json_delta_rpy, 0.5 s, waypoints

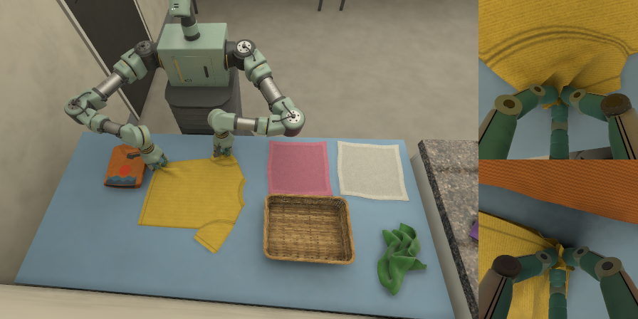R 440 -169 816, 0 0 -100, -97 25 0, 2, tips 0 -7 146, 7 7 147, -9 5 144. L 356 135 816, 1 0 -100, 30 -96 0, 3, tips 0 12 146, 9 -3 146, -7 -2 147. Base. Camera 968 315 1835, -49 -10 -87, -8 99 -7

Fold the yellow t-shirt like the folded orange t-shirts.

{"right": {"position": {"x": -10.3, "y": 3.2, "z": 4.0}, "rotation": {"roll": -0.2, "pitch": 0.3, "yaw": -0.5}, "grip": 0.28, "thumb": {"thumb_x": 0.0, "thumb_y": 29.8, "thumb_z": -22.2}, "index": {"index_x": -36.1, "index_y": -24.2, "index_z": -37.2}, "middle": {"middle_x": 30.9, "middle_y": -17.0, "middle_z": -28.0}}, "left": {"position": {"x": -10.4, "y": 5.2, "z": 4.0}, "rotation": {"roll": 0.0, "pitch": 0.2, "yaw": -0.8}, "grip": 0.29, "thumb": {"thumb_x": 0.0, "thumb_y": -30.7, "thumb_z": -22.0}, "index": {"index_x": -36.6, "index_y": 19.3, "index_z": -36.0}, "middle": {"middle_x": 38.2, "middle_y": 20.4, "middle_z": -38.1}}, "base": {"forward": 0.1, "left": -0.1, "turn_left": 0.0}}
